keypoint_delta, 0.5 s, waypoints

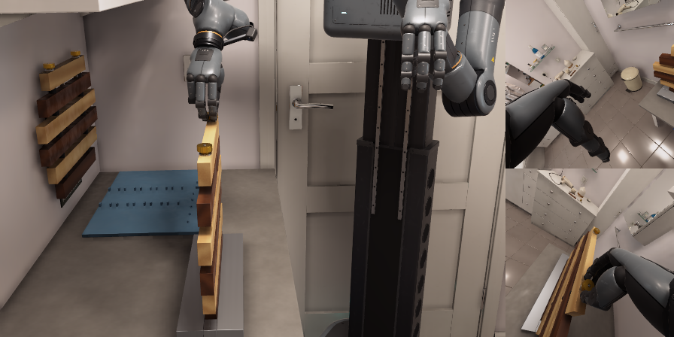R -91 274 1146, 0 100 0, -17 0 -99, 19, tips 16 28 123, 25 65 124, 6 63 124, -13 40 65. L 263 162 918, 0 100 0, 23 0 97, 96, tips 17 13 122, 29 -106 123, 6 -107 125, -18 -107 121. Camera 627, -1 33 94, 100 2 0

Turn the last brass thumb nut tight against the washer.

R500500498517500473487500530t502512497i500496499m500494498r500500494 L500500500
